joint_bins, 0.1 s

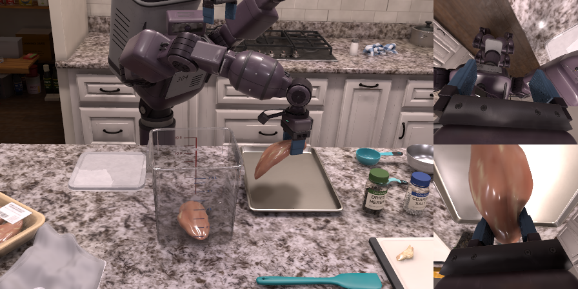R joints 137 44 -124 61 -47 74 150, 831 -155 126, 0 0 -100, -86 51 0, 43. L joints 158 40 -72 89 -44 104 -88, 452 -82 435, 0 0 -100, 0 -100 0, 94. Torso joints 138. Camera 1525 -1278 782, -59 67 -45, 73 68 3

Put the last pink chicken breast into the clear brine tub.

128 128 128 129 128 128 128 106 128 128 128 128 128 128 128 255 128
